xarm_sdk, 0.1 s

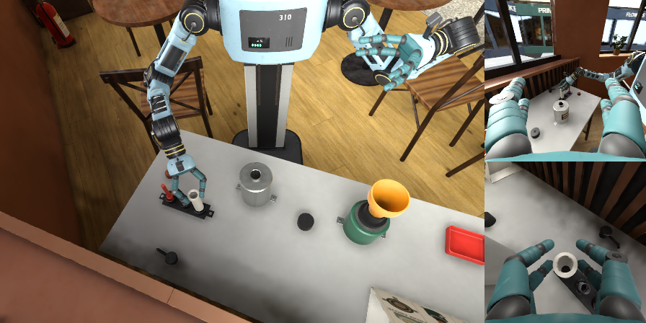R 558 -247 145, 68 31 -67, 42 -91 -1, 30, tips 19 -23 131, 19 23 131, -19 26 132, -19 -26 132. L 353 242 467, 32 -94 -7, -95 -32 -1, 112, tips 19 66 131, 19 -66 131, -19 -66 131, -19 66 131. Base. Camera 921 -40 960, -51 -6 -86, -3 100 -5
right.set_servo_cartesian([557.5, -246.9, 145.0, -179.6, -48.1, 24.3])
right.set_gripper_position(232)
right.move_thumb(18.6, -23.4, 131.0)
right.move_index(18.6, 23.3, 131.2)
right.move_middle(-18.6, 26.1, 131.7)
right.move_ring(-18.6, -26.2, 131.6)
left.set_servo_cartesian([353.5, 241.6, 467.3, -174.0, -86.0, -77.2])
left.set_gripper_position(850)
left.move_thumb(18.6, 66.1, 131.0)
left.move_index(18.6, -66.2, 131.0)
left.move_middle(-18.6, -66.2, 131.0)
left.move_ring(-18.6, 66.2, 131.0)
base.move(0.0, 0.0, 0.0)

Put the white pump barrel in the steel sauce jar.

right.set_servo_cartesian([552.5, -231.9, 202.4, -179.6, -48.0, 24.4])
right.set_gripper_position(235)
right.move_thumb(18.6, -23.4, 131.2)
right.move_index(18.6, 23.9, 131.4)
right.move_middle(-18.6, 22.3, 130.7)
right.move_ring(-18.6, -21.2, 130.6)
left.set_servo_cartesian([353.6, 241.7, 467.2, -172.9, -86.0, -78.4])
base.move(-0.1, 0.0, 0.0)
